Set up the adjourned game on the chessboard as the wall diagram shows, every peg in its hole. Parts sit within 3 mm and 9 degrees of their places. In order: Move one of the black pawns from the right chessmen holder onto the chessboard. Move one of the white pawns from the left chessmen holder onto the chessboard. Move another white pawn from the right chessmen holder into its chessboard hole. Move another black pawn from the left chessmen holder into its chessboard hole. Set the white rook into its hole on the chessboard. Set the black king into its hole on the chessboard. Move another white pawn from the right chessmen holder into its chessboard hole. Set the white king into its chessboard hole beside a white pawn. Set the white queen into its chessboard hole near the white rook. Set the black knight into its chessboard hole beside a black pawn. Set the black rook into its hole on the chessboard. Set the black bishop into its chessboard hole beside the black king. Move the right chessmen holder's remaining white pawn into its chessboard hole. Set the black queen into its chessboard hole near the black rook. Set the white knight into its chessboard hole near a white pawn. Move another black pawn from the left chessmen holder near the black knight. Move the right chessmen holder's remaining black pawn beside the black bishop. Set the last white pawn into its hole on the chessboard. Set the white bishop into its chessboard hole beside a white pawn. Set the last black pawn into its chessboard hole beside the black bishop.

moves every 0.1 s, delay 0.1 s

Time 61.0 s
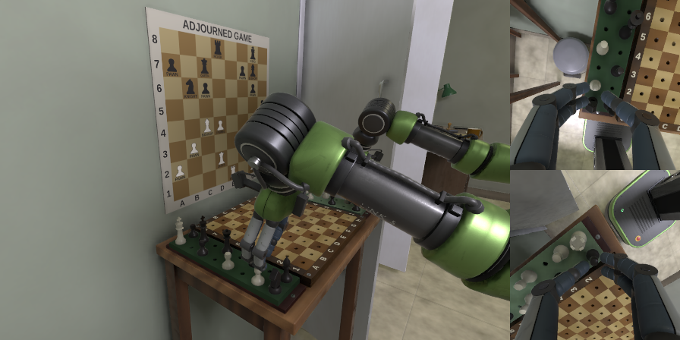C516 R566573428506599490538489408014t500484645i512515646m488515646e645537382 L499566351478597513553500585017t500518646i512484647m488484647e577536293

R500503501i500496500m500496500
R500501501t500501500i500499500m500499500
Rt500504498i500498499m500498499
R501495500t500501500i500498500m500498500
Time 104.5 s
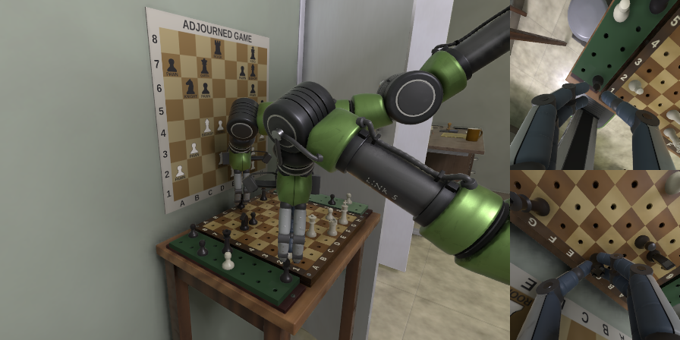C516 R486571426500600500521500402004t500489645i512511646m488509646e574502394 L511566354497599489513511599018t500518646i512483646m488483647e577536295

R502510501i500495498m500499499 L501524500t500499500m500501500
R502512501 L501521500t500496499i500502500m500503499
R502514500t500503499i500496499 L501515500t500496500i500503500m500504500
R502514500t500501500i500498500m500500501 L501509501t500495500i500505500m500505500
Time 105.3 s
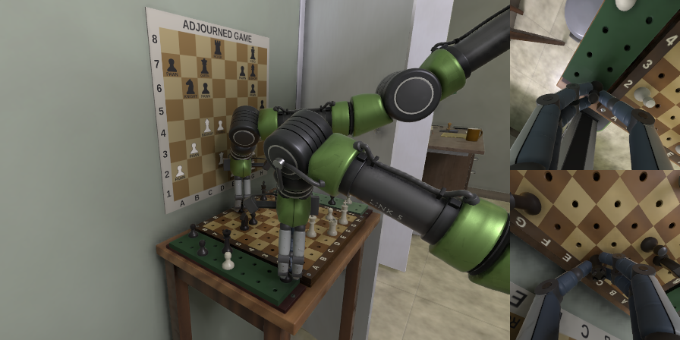C516 R486576427498600497522498402008t500487645i512514646m488512646e574501395 L512575354497599489513511599006t500512645i512488646m488489646e579536293

R503488498t500492500i500506500m500507500 L502488501t500497499i500503499m500503499
R502477499t500493501 L502481502t500495498i500505498m500504498
R503468500t500496500i500503500 L502476507t500493497i500506498m500505498
R511461502499500500500t500499501m500502501 L502473518
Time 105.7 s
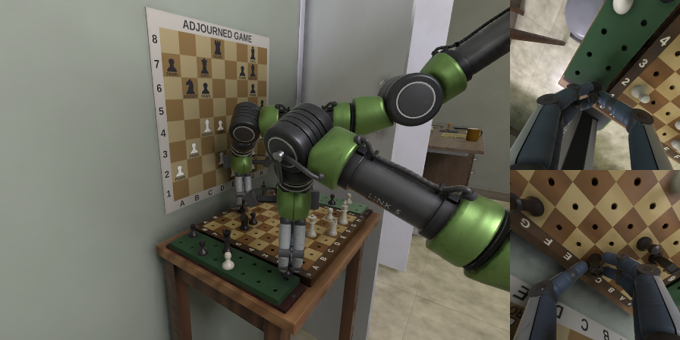C516 R486572426498600498521498402022t500480645i512519646m488518646e575503394 L512571355497599489513511599001t500509644i512489646m488493645e579536294

R523458504i500499500 L502473532t500496498
R539464506498501499500 L502476547t500496499i500507498
R552471508498502499500 L503480558t500497499
R562481509498502498500 L503486566
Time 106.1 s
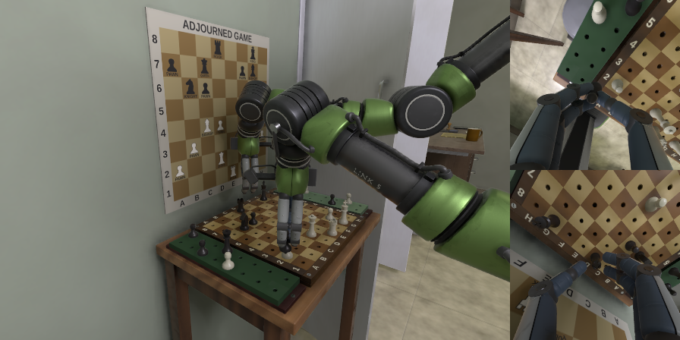C516 R493560428498600497521497402023t500479646i512519646m488519647e580509394 L512564364497599489513511599000t500508644i512489646m488495644e574536298

R566488510498502498500 L503490570t500497499i500505498
R568494511498502498500 L504494571t500498500m500499501
R568498510498502498500t500503500i500498501m500497500 L504497572i500504499
R568501510498502498500t500504499i500499500m500497499 L504500571t500499500i500503499m500498501
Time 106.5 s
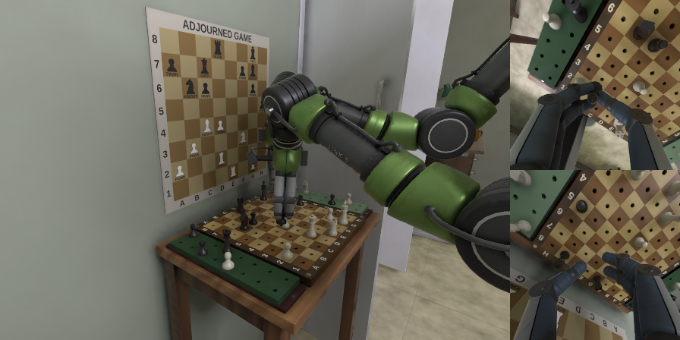C516 R512557431500600495519495402022t500479646i512519646m488519647e595520395 L512561385497599489513512598000t500509644i512490646m488495645e565533311

R568503510498502498500t500502500i500498501m500498500 L503502571t500499500i500502499m500498501
R568506510498502498500t500501500i500499500m500499500 L503504571t500501500m500498501
R568508510498502498500i500499500 L503505571i500502499m500498501
R567510509498502498500 L503507571i500501500m500498501
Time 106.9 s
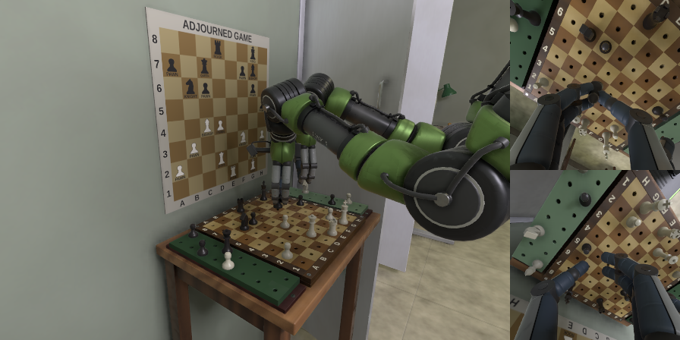C516 R532558435501600493517493402018t500482646i512517647m488517647e610528394 L512562407497599489513512598002t500510645i512490646m488493646e559527325

R566511510498502498500 L503509569
R562513509498502498500 L503511565
R557515508 L503513560
R548516506499502499500 L502514551
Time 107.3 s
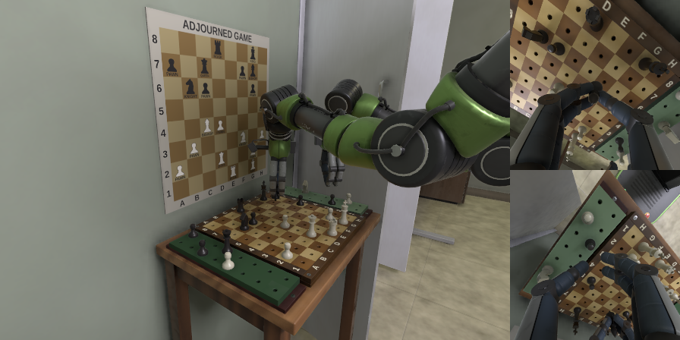C516 R552562439502600490514490402017t500482646i512517647m488517647e625534391 L512565429497599488513512598003t500511645i512489647m488491646e554517341

R539516505499501499500 L501515540
R526514503499501499500 L501514527
R516511501 L500511515
R508507500 L500507507m500499500
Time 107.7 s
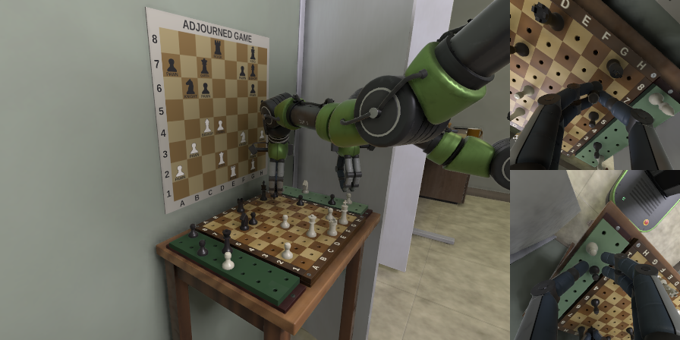C516 R563566441503599489513489401017t500482646i512517647m488517647e635536388 L512569441497599488513512598003t500511645i512489647m488491646e551506352

R504504499
hold
hold
Lm500501500
Lt500499500
